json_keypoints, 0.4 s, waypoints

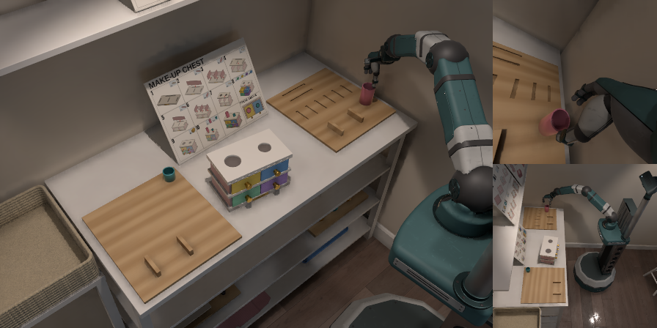R 629 -476 906, 0 0 -100, 75 -66 0, 68, tips 15 5 124, 24 88 125, 6 88 125. Base. Camera -69 894 1980, 48 -49 -73, -71 -70 0
{"arm": {"points": [628.6, -476.0, 1026.2, 595.6, -446.6, 906.3, 661.6, -504.6, 906.1], "thumb": [15.0, 5.4, 124.4], "index": [23.6, 88.1, 125.1], "middle": [6.1, 88.3, 124.9]}, "base": [0.0, 0.0, 0.000]}

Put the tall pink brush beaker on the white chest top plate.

{"arm": {"points": [629.3, -474.8, 977.9, 596.8, -445.8, 857.8, 662.8, -503.7, 858.0], "thumb": [15.2, 5.1, 124.3], "index": [23.6, 88.3, 125.1], "middle": [6.1, 88.4, 124.9]}}
